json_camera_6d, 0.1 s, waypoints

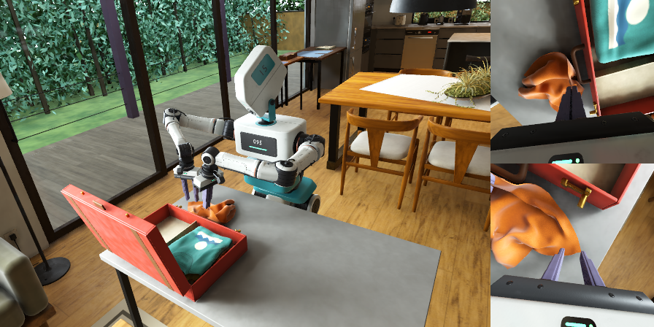R -261 170 1622, 6 89 45, -94 -10 33, 40. L -171 182 1456, -13 82 56, -69 33 -65, 2. Base. Camera 1672, -7 -89 -45
{"right": {"position": [-0.261, 0.170, 1.622], "rotation": [-0.335, 0.441, -0.833, -0.940, -0.097, 0.327], "gripper": 0.040}, "left": {"position": [-0.171, 0.182, 1.456], "rotation": [0.714, 0.469, -0.520, -0.687, 0.331, -0.647], "gripper": 0.002}, "base": [0.000, 0.000, 0.000]}

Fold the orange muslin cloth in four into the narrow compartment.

{"right": {"position": [-0.260, 0.170, 1.623], "rotation": [-0.339, 0.441, -0.831, -0.938, -0.093, 0.334], "gripper": 0.040}, "left": {"position": [-0.171, 0.185, 1.457], "rotation": [0.709, 0.471, -0.525, -0.693, 0.328, -0.642], "gripper": 0.003}, "base": [0.001, 0.000, 0.000]}
